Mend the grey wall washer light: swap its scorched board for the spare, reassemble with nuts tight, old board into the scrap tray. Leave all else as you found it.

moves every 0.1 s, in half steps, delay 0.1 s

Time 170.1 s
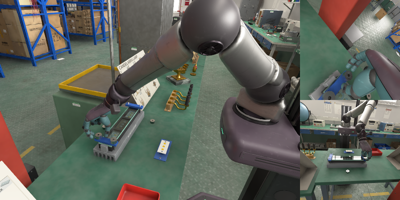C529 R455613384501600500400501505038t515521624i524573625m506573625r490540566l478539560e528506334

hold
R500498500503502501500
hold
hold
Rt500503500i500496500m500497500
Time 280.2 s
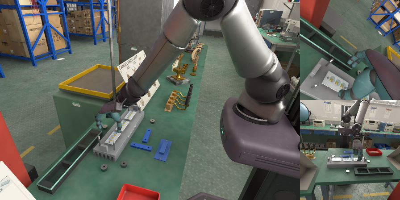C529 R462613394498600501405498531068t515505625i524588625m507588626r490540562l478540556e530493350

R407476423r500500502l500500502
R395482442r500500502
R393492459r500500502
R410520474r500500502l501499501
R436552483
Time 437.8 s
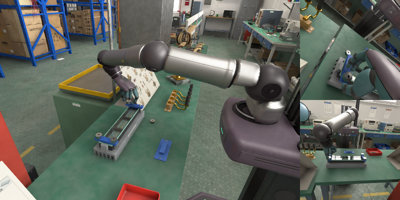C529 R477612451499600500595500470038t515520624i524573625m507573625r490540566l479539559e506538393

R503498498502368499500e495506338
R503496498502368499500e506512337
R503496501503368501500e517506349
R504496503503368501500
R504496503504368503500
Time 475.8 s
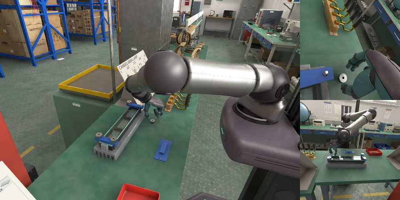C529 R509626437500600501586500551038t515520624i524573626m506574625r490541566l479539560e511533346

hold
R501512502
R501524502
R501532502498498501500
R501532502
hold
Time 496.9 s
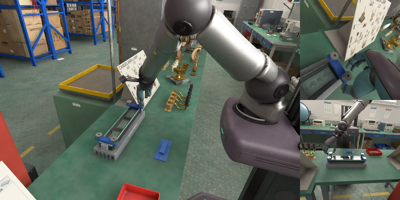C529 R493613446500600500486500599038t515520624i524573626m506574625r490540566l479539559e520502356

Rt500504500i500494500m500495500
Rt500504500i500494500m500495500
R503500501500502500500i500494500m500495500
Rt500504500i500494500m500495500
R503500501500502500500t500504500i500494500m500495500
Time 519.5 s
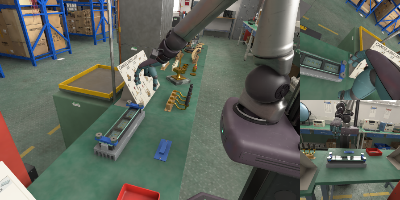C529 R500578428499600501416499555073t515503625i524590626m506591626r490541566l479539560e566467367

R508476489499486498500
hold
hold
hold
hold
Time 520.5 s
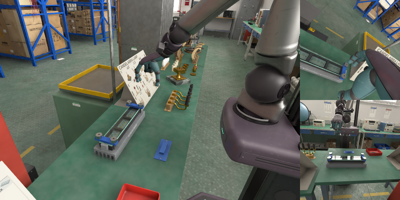C529 R501573425500600500412500547073t515503625i524590626m506591626r490541566l479539560e573465367

hold
hold
hold
hold
hold
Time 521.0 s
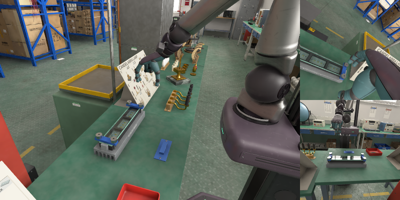C529 R501573425500600500412500547073t515503625i524590626m506591626r490541566l479539560e573465367

done
